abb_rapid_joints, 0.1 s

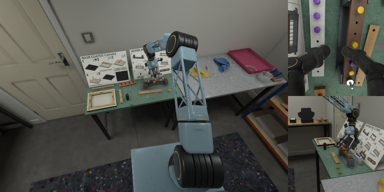R joints 9 65 20 65 -33 61 -166, 892 -28 113, -8 -18 -98, -99 -9 9, 21, tips 0 -23 176, 30 125 157, 0 21 178, -30 124 157. Torso joints 607. Camera 14 193 955, 60 -8 -80, -14 -99 0
MoveAbsJ [8.6,64.9,19.7,65.0,-32.8,60.8,-166.5], vmax, fine, tool0;
g_MoveTo 21.3;
Set_thumb [0.0,-23.2,175.5];
Set_index [30.3,124.5,157.2];
Set_middle [0.0,21.4,178.0];
Set_ring [-30.3,124.3,157.1];
Set_torso [607.2];

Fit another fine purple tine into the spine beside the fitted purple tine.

MoveAbsJ [9.1,68.8,19.8,57.1,-32.8,63.8,-169.9], vmax, fine, tool0;
g_MoveTo 21.2;
Set_thumb [0.0,-23.1,175.6];
Set_index [30.3,124.5,157.4];
Set_middle [0.0,21.6,178.1];
Set_ring [-30.3,124.4,157.0];
